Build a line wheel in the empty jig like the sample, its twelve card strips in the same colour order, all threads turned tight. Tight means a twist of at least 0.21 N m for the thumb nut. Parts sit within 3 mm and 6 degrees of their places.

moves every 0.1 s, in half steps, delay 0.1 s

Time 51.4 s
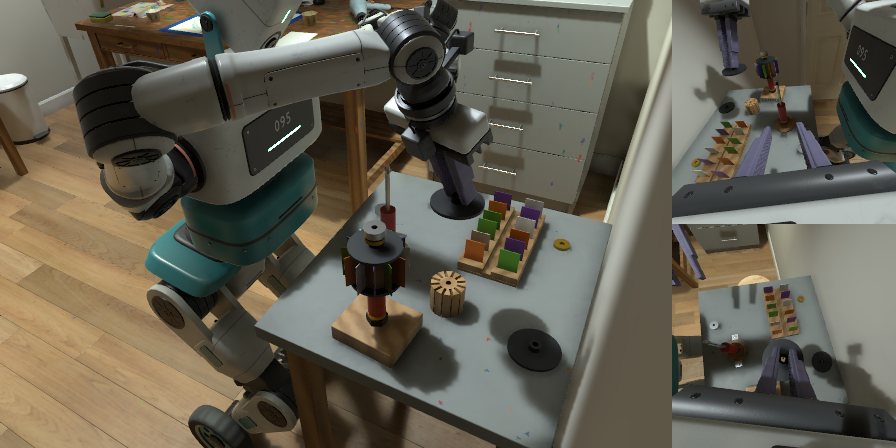C538 R536606413534591525560500420017e439549376 L527618475469554422407500537046e520607593

R427490596502524500500e448456532
R426500590502522502500e458470524
R437506574500518502500e478488511
R455512553500512502500e494500499
R474522530502506502500e508508488
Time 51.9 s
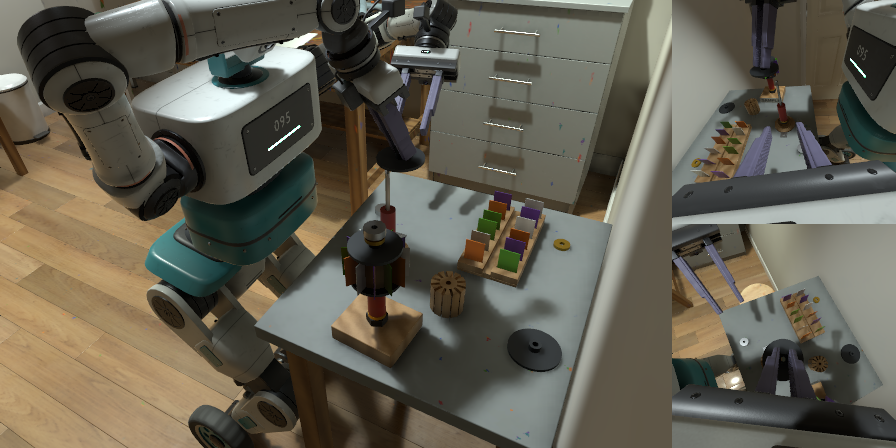C538 R518605436539591517543499410017e430542381 L526618475469554422407500537046e520607593

R490530512e510510488
R498522502e507506494
R500508500500502500500e502502500
R500500500
hold
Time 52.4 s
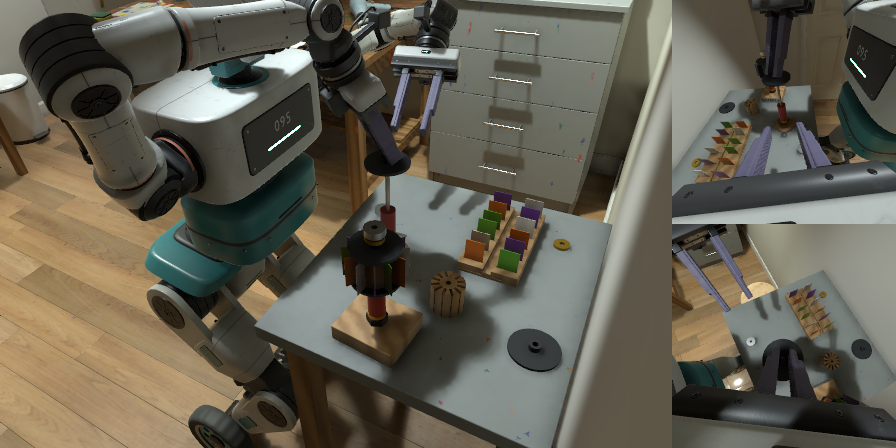C538 R515610439539591517540500409017e431543380 L526618475469554422407500537046e520607593

hold
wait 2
R500502500502500498500
R500506500503500493500
R500510500504500491500
R498510500
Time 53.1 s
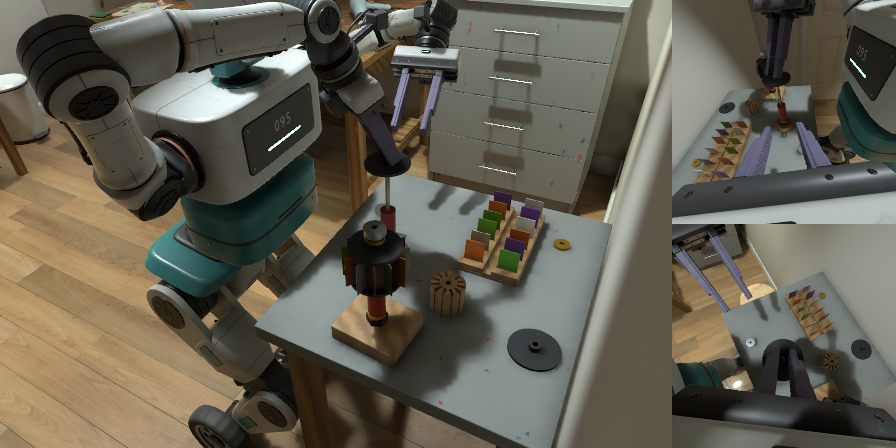C538 R516611439542589518540500409017e430544378 L527618475469554422407500537046e520607593

R498512498502498498500
R498512498
R498516498
R500514500
R500510500
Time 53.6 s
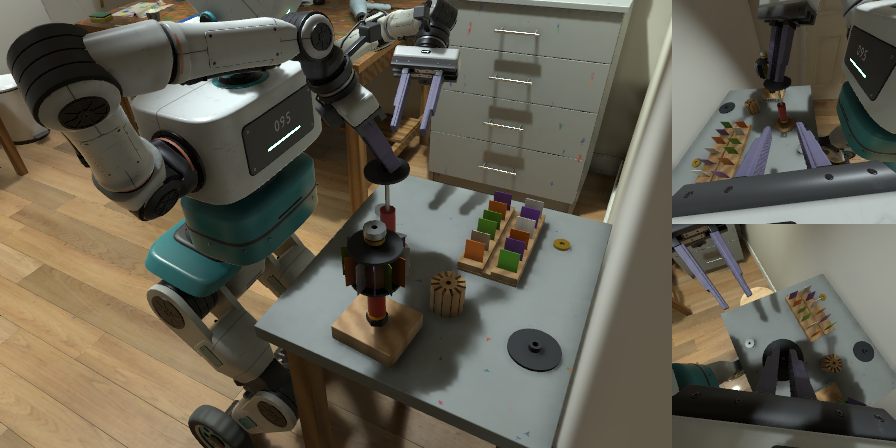C538 R515614439543588520541500409017e429545377 L526618475469554422407500537046e520607593

hold
hold
hold
R502508502497502505500
R505520503494502510500
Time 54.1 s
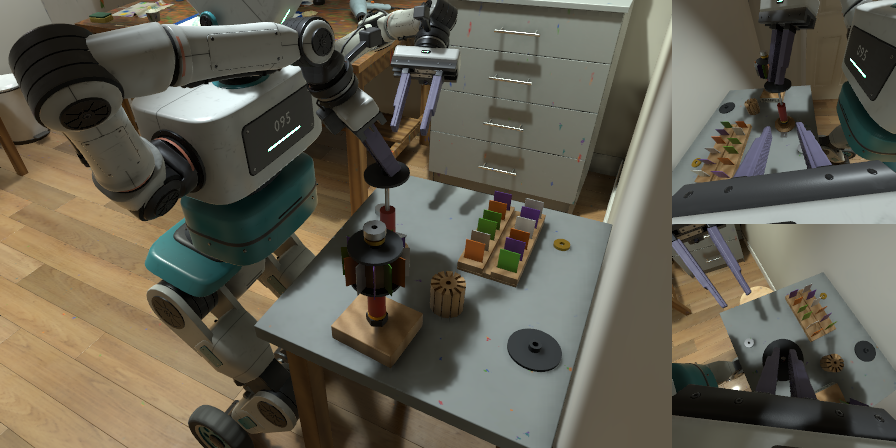C538 R515616439542589519541500409017e430545378 L526618475469554422407500537046e520607593

R503540503496500509500
R500554500
R500560498
R500558500e514500507
R500544500e510496508
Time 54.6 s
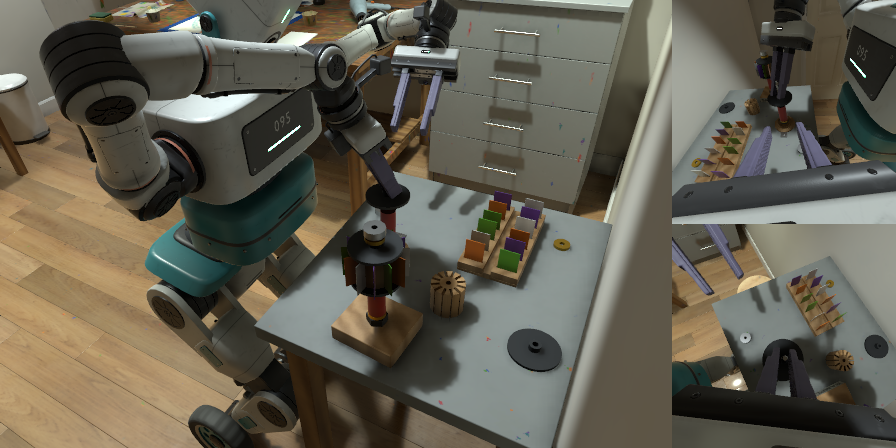C538 R516630439538591518541501409017e437545380 L527618475469554422407500537046e520607593

R500526500500500498500
R498514500
R500504500
hold
hold
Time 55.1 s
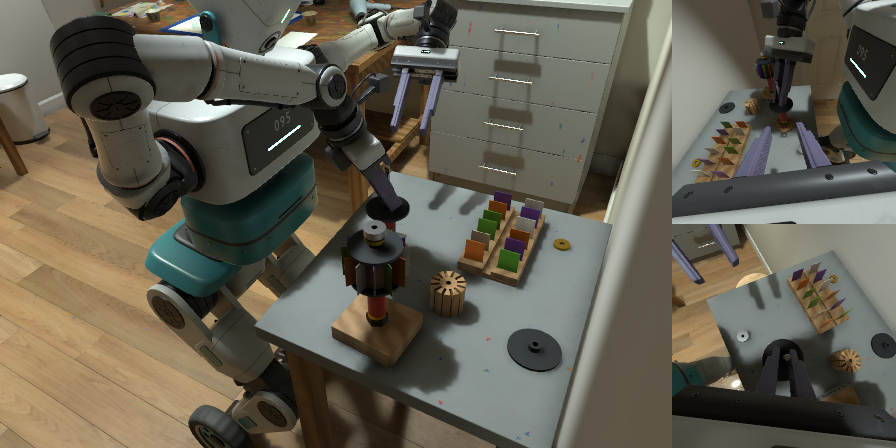C538 R516634439539590517541500409017e438545381 L527618475469554422407500537046e520607593

R500500500500500500519
hold
hold
hold
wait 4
R487490495 L506506482502498500528
